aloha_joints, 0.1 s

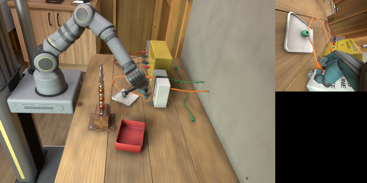R joints -14 40 -45 102 80 73 -166, 519 -47 47, 46 0 -89, 1 100 0, 3, tips 15 27 90, 15 49 92, 5 37 53. Torso joints 518. Base. Camera 375 -840 644, 10 81 -58, 99 -6 8
[-0.247, 0.691, -0.779, 1.785, 1.397, 1.274, -2.905, 0.04, 0.015, 0.027, 0.090, 0.015, 0.049, 0.092, 0.005, 0.037, 0.053, 0.518, 0.000, 0.000, 0.000]

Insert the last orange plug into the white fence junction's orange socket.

[-0.244, 0.699, -0.778, 1.756, 1.393, 1.279, -2.882, 0.00, 0.016, 0.039, 0.085, 0.017, 0.038, 0.085, 0.005, 0.037, 0.053, 0.518, 0.000, 0.000, 0.000]
